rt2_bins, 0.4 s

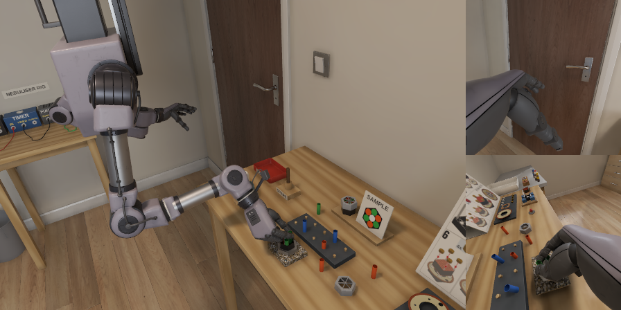R 406 -430 69, 69 -4 -72, -30 -92 -24, 0, tips 15 35 124, 21 55 127, 5 44 66, -12 42 58, -27 39 53. L 288 328 159, 75 -15 -65, -48 -79 -38, 96, tips 15 12 123, 26 -105 124, 5 -106 125, -16 -106 122, -40 -102 103. Base. Camera 106 -1078 753, 22 84 -50, 95 -30 -10

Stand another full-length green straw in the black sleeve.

0 128 128 128 128 128 128 245 128 125 128 128 131 128 128 128 128 128 128 128 128 128 129 128 128 128 128 128 128 0 128 128 128 128 128 128 128 128 128 128 128 128 128 128 128 128 128 128
